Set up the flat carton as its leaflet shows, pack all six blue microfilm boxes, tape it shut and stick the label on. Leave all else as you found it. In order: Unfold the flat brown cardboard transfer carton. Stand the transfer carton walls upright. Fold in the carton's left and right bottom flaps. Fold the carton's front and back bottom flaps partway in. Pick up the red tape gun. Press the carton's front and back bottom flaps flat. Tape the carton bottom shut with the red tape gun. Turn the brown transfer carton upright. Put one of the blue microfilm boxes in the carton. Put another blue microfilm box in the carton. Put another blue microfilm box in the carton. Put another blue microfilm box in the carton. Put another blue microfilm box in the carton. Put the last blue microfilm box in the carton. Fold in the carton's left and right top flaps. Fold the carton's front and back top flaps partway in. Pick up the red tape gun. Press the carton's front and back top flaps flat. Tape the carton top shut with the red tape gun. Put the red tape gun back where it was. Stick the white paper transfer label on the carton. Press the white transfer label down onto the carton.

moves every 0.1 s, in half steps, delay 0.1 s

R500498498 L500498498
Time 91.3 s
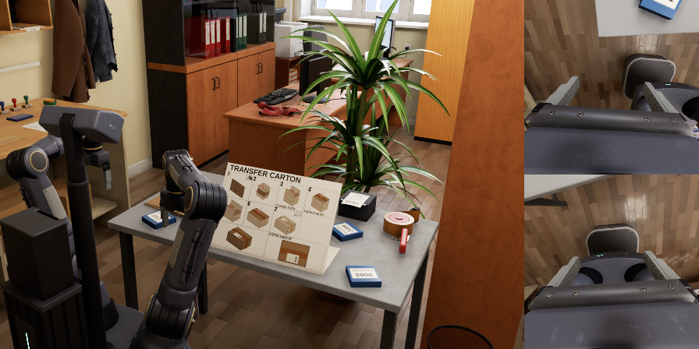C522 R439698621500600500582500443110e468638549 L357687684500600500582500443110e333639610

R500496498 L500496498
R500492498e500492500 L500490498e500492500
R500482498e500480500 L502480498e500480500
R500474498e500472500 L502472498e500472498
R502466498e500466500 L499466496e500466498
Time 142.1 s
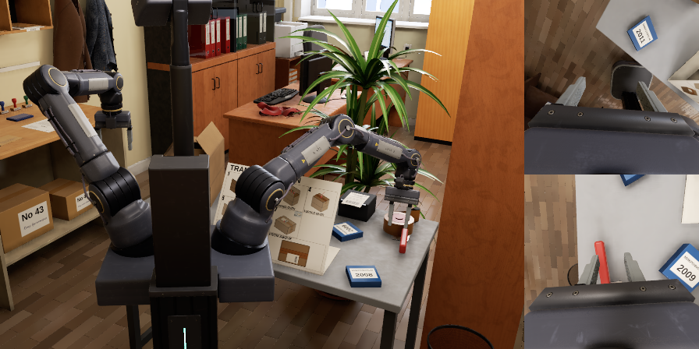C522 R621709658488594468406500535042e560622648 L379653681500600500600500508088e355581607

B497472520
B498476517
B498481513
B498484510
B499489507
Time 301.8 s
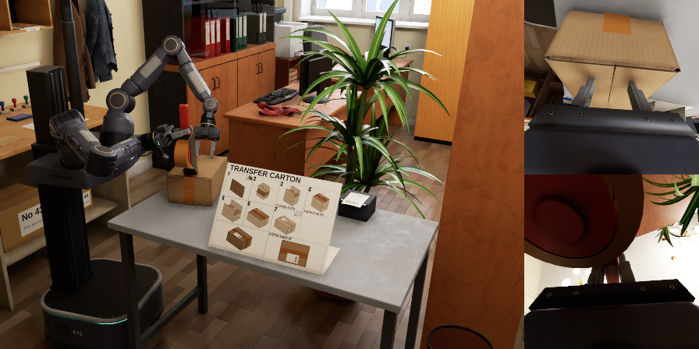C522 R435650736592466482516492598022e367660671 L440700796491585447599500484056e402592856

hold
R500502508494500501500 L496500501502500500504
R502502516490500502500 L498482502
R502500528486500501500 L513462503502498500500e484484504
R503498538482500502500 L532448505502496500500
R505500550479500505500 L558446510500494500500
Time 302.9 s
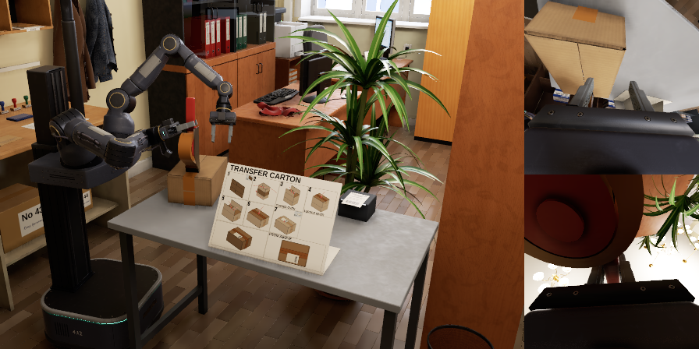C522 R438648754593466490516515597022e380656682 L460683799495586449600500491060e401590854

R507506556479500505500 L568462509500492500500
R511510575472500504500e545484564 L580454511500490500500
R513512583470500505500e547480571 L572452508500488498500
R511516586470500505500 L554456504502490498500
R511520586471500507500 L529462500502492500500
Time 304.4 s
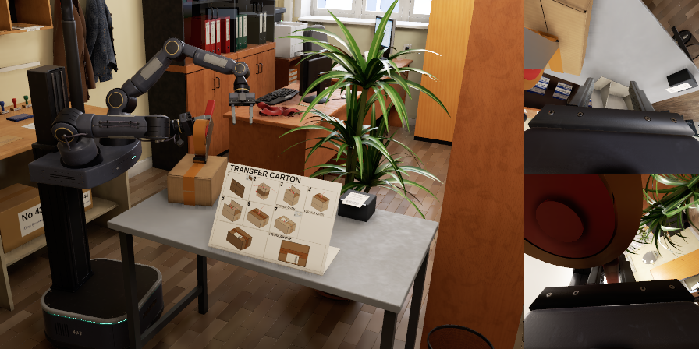C522 R448663817597479512510581558022e402648735 L481662794505586450600500509060e405592845

R510518570492498502500 L442500417513496501500
R509516568494498501500 L436500418512498499500
R508514564496500501500 L436502426512498499500
R506510552498500500500 L435522441513498501500
R504506534 L437544457511500502500
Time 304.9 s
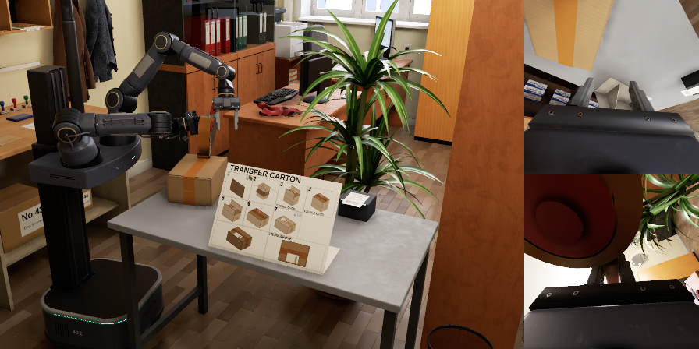C522 R451667836597483514509587548022e401650753 L466663773505592460599499512060e398585834

R502502520504500499500 L443556468509500502500
R498500511 L456558479506500501500
R499500504 L461560482506500501500
R498498502 L462558484506500501500e508510482
R498498502 L464556486
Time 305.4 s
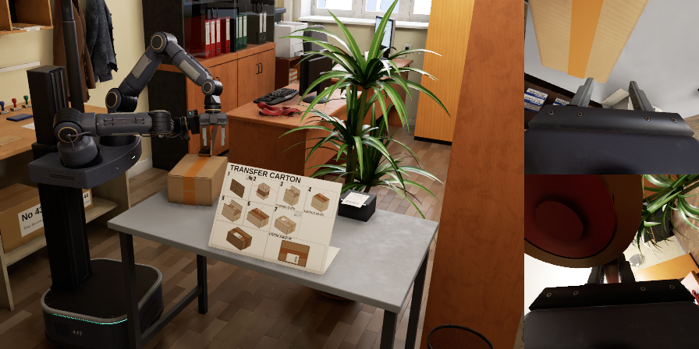C522 R452668840598483514508588547022e400650759 L454677767504594467599500512060e396583827

R498498502 L469554489504500501500
R498498502 L473552490
R498498500 L475552489504500499500
R498498502 L480552494
R499498504 L487544497502500500500
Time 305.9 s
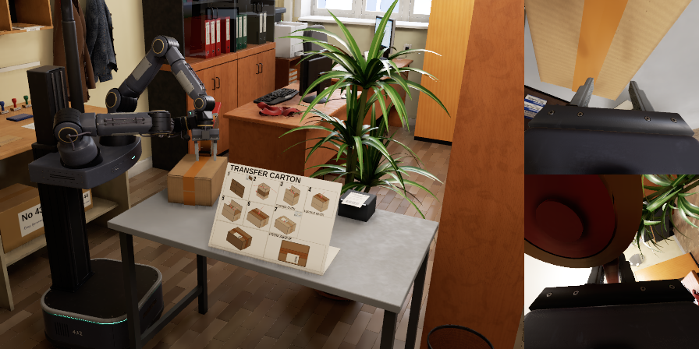C522 R452668841598483514508588547022e400651760 L446692764504595471599500512060e398587822

R500500508 L494536499
R500500510 L496528499
R500498516 L498520500
R501496524 L498512500
R503502524 L498514500
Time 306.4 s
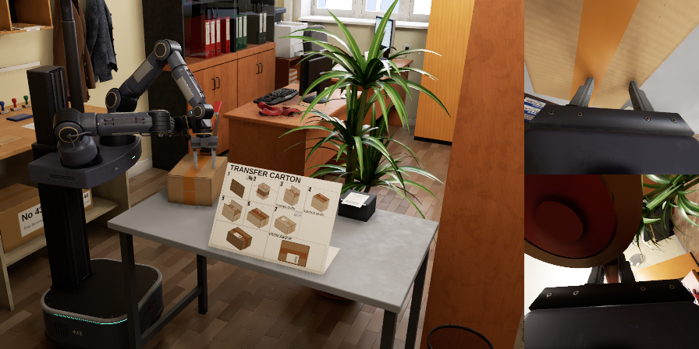C522 R453668845597483514508588548022e399651763 L444701763504596471599499512060e401590819

R502506518
R500508508
R498514500
R498514490
R498512482
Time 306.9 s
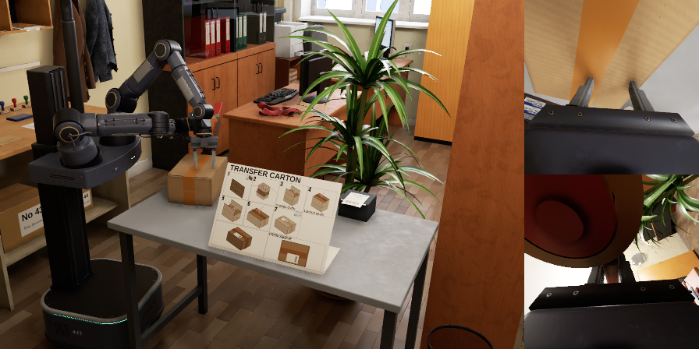C522 R453672849597482514509586550022e397654767 L444701763504596471599500512060e401590819

R496512484496500501500
R497518488
R498520492
R501524494
R501524494
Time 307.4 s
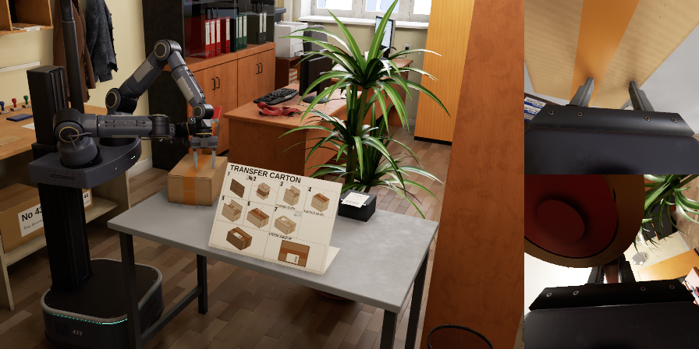C522 R453677847597482514508585552022e397657766 L444701763504596471599500512060e401590819

R499524494
R499524494
R498518492e499498506
R500504490500502500500e500488502
R498490484508502498500e502486500
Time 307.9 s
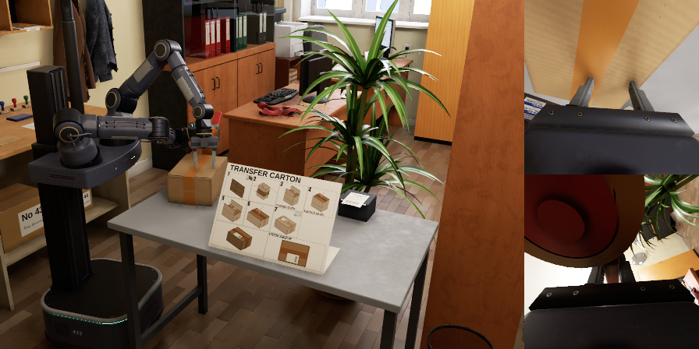C522 R453683847597482514509585552022e396660768 L444701763504596471599500512060e401590819

R494474475518500496500e507484486
R494464464524500497500
R492464457528500496500
R491464453529500493500
R493472459523500495500
